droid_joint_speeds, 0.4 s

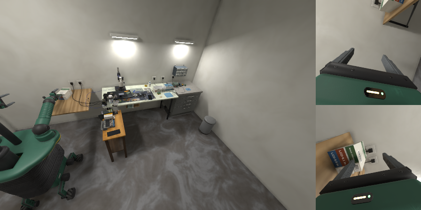R joints 2 69 38 67 25 -52 38, 848 -57 133, 99 -12 -7, 7 -1 100, 100. L joints 61 34 41 119 -41 -43 94, 656 328 197, 98 -14 -14, -14 2 -99, 100. Torso joints 470. Base. Camera -840 -940 1105, 73 -31 -61, -30 -95 12

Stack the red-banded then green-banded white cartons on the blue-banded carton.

[0.17, -0.45, 0.16, 0.89, 0.09, -0.44, 0.11, 0.09, 0.00, 0.00, 0.00, 0.00, 0.00, 0.00, 0.00, 0.09, 0.000, 0.000, 0.000, 0.000]
